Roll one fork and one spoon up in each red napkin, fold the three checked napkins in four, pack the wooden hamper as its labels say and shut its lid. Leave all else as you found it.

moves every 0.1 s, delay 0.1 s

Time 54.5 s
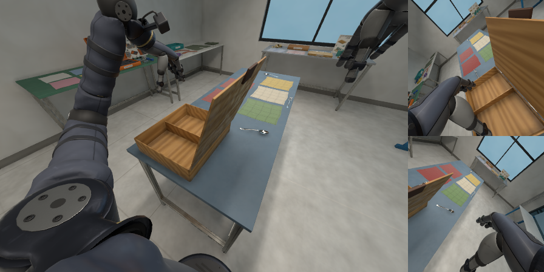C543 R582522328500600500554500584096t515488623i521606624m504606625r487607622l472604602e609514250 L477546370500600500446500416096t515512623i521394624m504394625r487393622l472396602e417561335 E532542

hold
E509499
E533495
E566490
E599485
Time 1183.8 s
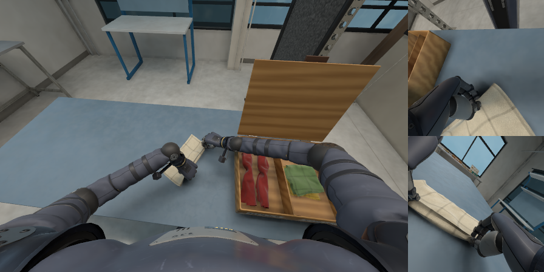C555 R508671355471594519422465553000t517544622i521558625m504553623r488552622l473553609e598593296 L480671314480593531423465553000t516454622i522443626m503446625r488450622l472448609e409615270 E500554

R509504496t500507497i500492497m501500500r500502500l499502500 L507504493500500501500t501494498i499508497m501502499r500497500l500498501
R507501497t499497501i500498499m500505501r500506500l500506500 L505501494t500504501i499502499m501497500r500493500l499493501
R506498498499501499500t498483502i500509500m500514502r500511500l500511500 L505498495499500499500t500518502i500491499m501487500r500487500l500487500
R505495497497500497500t498488502i500504500m500507501r500508500l500506500 L505495495498500496500t500511502i500498500m500495500r500492500l500493500
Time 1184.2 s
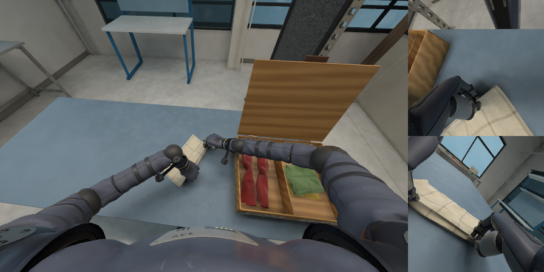C555 R510672353470593520423464552000t517543622i521558625m504555624r488554622l472556609e599594294 L482672312479592531423464553000t515456622i521443626m504445625r488447622l472445610e411617270 E500554

R503489497496500495500t499484502i500511501m500510501r500509500l500511500 L503489497497500494500t500515501i500490500m500490500r500488500l500491500
R502483501495500493500t500495500i500503500m500503500l500506500 L500484498495500493500t500506500i500496500m500497500r500494500l500494500
R498477505494500491500t500489500i500510500m500510500r500511500l501511500 L494477499494500492500t500512500i500488500m500489500r500489500l500487500
R495472509494500490500t500498500i500502500m500502500r500504500l500503500 L489473500494500490500t500503500i500497500m500497500r500497500l501495500
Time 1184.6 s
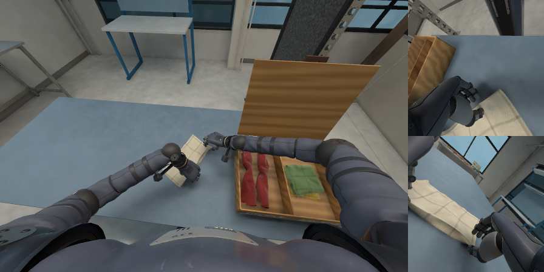C555 R512669353476596516421471554024t515527625i521566626m504566625r488565622l472567610e601587298 L484669311484595528421471554021t515471624i521436625m504435625r488435622l472434610e409616270 E500554

R492470512493499490500t500491500i500509500m500509500r500509500l500510500e475440535 L485470502494500490500t500510500i500491500m500491500r500491500l501490500
R492471514493499490500t500497500i500503500m500503500r500503500l500504500e465432534 L483470502494500491500t500504500i500497500m500497500r500496500l500497500
R493475514495500492500t500490500i500511500m500510500r500511500l500509499e462439526 L485476501495500492500t500511500i500489500m500489500r500489500l500491500
R494482510496500494500t500491500i500509500m500509500r500510500l500509499 L488483500495500494500t500509500i500491500m500491500r500491500l500491499
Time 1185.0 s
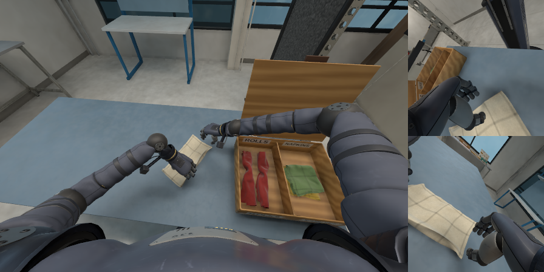C555 R510656357491599506418489555041t515519624i521575625m504575625r488575622l473577610e592563312 L479655311499598518418489556041t515481624i521425625m504425625r487425622l473422610e401611269 E500554

R497485511497501495500t500492500r500508500l500508500e463458512 L490486500496500495500e496496499
R498485511498501495500e482480505 L490487501497500496500m500497500e498499497
R498491506498500497500 L493492500l500499500e494496498
R499497500 Le496496500
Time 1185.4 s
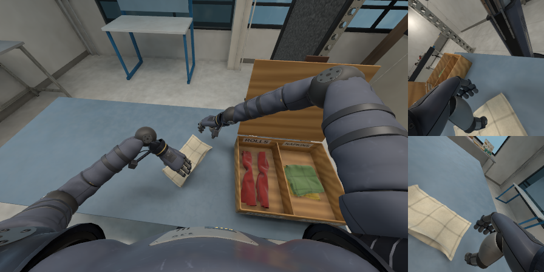C555 R509648362499600502418498557058t515510624i521583625m504584625r487584622l472587609e579547317 L474648311508599512417499556058t515490624i521417625m504417625r487416622l473414609e398609267 E500554

hold
hold
R499500500 B500500501
B500500510
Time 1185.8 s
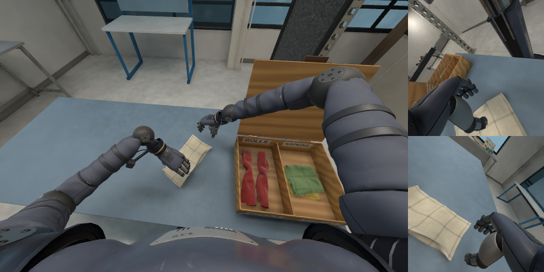C555 R509648362500600500417500556059t515510624i521584625m504584625r487585622l473587609e579547317 L473648311508599512417500556059t515490624i521417625m504416625r487416622l472413609e397608267 E500554

B500500526
B500500544
R497500499 L498500499 B500500555
L497500499 B500500557
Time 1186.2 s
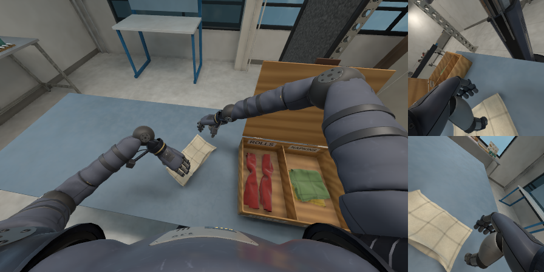C555 R508648362499600500417499556059t515510624i521584625m504584625r487585622l473587609e579547317 L473648311507599512417499556059t515490624i521417625m504416625r487416622l472413609e396608267 E500554

B500500548
B500500532
L503499500 B500500514
R504500501
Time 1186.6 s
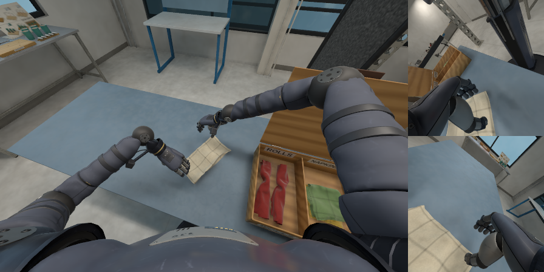C555 R508648362500600500417500556059t515510624i521584625m504584625r487585622l473587609e580547317 L474648311508599512417500556059t515490624i521417625m504416625r487416622l472413609e398608267 E500554

hold
R501500500
hold
hold
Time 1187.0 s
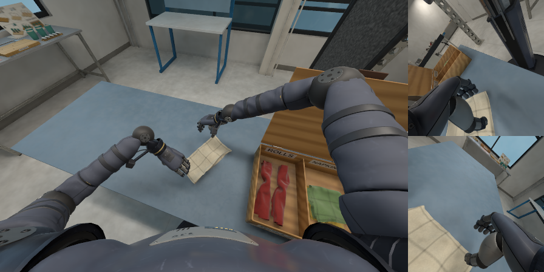C555 R508648363500600500417499556059t515510624i521584625m504584625r487585622l473587609e579547317 L473648311508599512417500556059t515490624i521417625m504416625r487416622l472413609e396608267 E500554

hold
hold
R500501498500497500500t500501500r500499500l500499500 L497500506499497500500t500499500i500501500m500501500r500501500l500501500
R500501496500494500500t500502500r500498500l500498500 L492500513499494500500m500501500r500502500l500503500
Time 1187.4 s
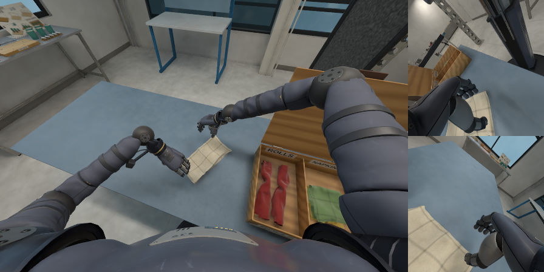C555 R509648362500600500417500556059t515510624i521584625m504584625r487585622l473587609e579547317 L473648311508599512417500556059t515490624i521417625m504416625r487416622l472413609e397608267 E500554

R500502495500492500500t500501500i500499500m500499500 L489500518498492501500t500493500i500503500
R500502494500491500500i500499500r500498500l500499500 L489500519498491501500t500497500m500503500r500503500l500503500
R500503493500489500500t500506500i500497500m500498500 L490501520498490501500t500494500i500503500m500502500l500501500
R500503493500489500500t500502500m500497500r500498500l500498500 L490501522498489501500t500499500i500503500m500503500r500503500l500502500
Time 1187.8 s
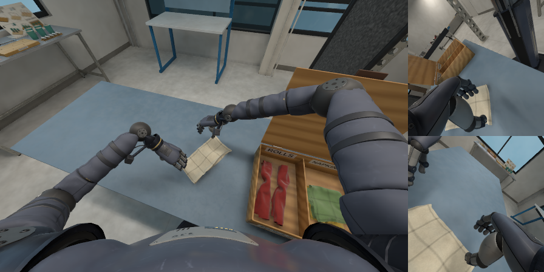C555 R509649360500600500412500547057t515511624i521583625m504583625r487583622l473585610e585554315 L470648317506599510412500547052t515486624i521419625m504418625r487418622l473417609e397607268 E500554

R499503492500488500500t500505500i500497500 L490501524498488500500t500497500i500502500m500501500
R499504492500487500500t501500500m500498500 L491501524497487500500t500491499i500505499m500503499r500503500l500503500
R499505492500487500500t500504500i500498500 L492502524497487501500t500499500i500501500m500501500
R499505491500486500500t500500499i500499500r500499500l500499500 L494502525497486501500t500495500i500504500m500503500l500502500
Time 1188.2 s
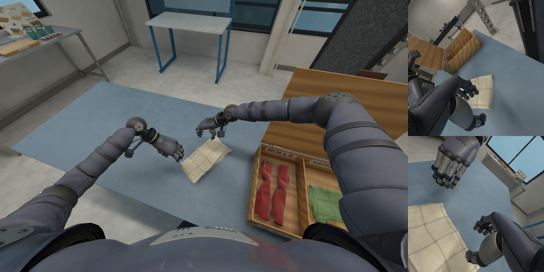C555 R508650358500600500406500533050t515515624i521580625m504581625r488581622l473583610e588563313 L466648326504600508406501533047t515483624i521422625m504420625r488421622l472419609e397607271 E500554

R500506491500486500500t500499500m500499500 L496502525497486501500t500504501i500500501
R500506491500486500500e498512498 L498503524497486501500t500498500i500501500m500501500r500501500l500501500
R499506490500485500500e496511499 L502503524497485501500t500503500i500499500m500502500
R498507490500485500500e495512499 L504504523497485501500m500501500
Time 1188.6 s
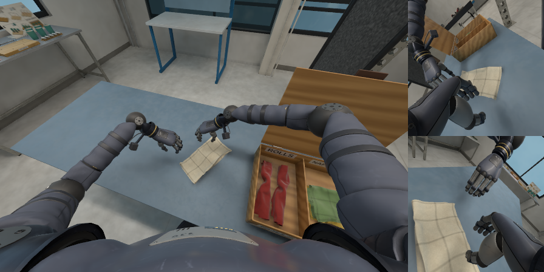C555 R508653353500600500401500510049t515515624i521579625m504579625r488580622l473582610e589569311 L463650338501600502401501510042t515480624i521425625m504423625r488423622l472421609e401607275 E500554

R499508490499485500500e495511498 L506504523498485500500
R500507491500485500500 L508504522498485500500
R500508491500485500500 L510504521498485499500
R499509490500485500500 L511505520499486499500
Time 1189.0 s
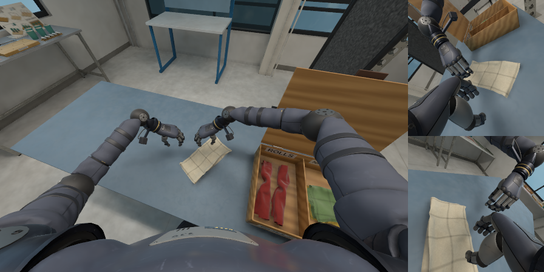C555 R508655350500600500400500490050t515514624i521579625m504579625r488580622l473582610e587574311 L465651346501600498400501490043t515482624i521424625m504424625r488423622l472421609e406608279 E500554

R499510490500486500500 L512505519499486500500
R499510491500486500500 L514506517498486500500
R500510492500487500500 L516507516498486499500
R500509492500487500500 L516507515499487499500
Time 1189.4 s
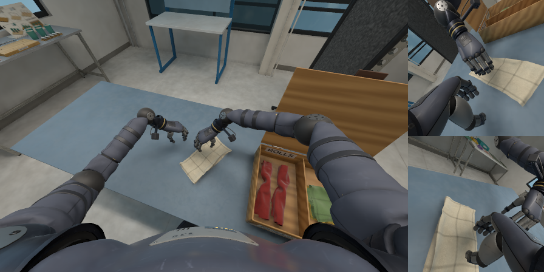C555 R507660345500600500406500466050t515514624i521579625m504579625r488580622l473582610e583578311 L471654356502600495406500467043t515482624i521424625m504424625r488423622l472421609e412610283 E500554

R500509492500488500500 L517506514499488499500
R499509492500489500500 L517506513499489499500
R500509493500490500500e489503502 L517506511499489500500
R500508494500490500500 L516506510499490500500
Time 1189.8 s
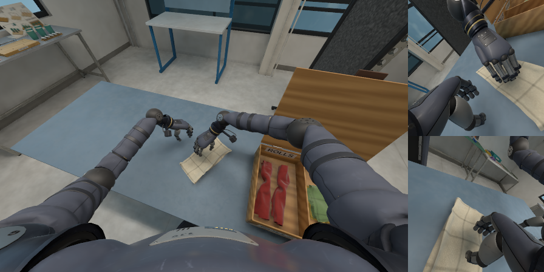C555 R507664342499600500414500450050t515514624i521579625m504579625r488580622l473582610e579582310 L479657362505600493413501450043t515482624i521424625m504424625r488423622l472421609e419611285 E500554

R499507495500491499500 L515505508499491499500
R499506495500493499500 L513504507499493499500
R500504497500496500500 L508502504500496500500
L503500501
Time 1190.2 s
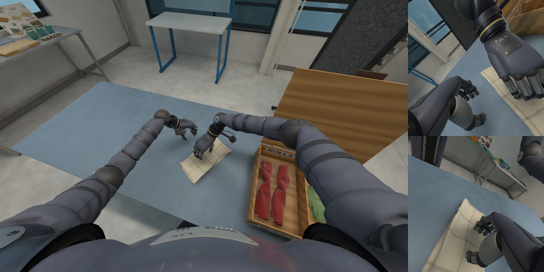C555 R507667340500600500420500440050t515514624i521579625m504579625r488580622l473582610e575583311 L484659365506599492420500440043t515482624i521424625m504424625r488423622l472421609e425612287 E500554

R500500500
hold
hold
R500502500
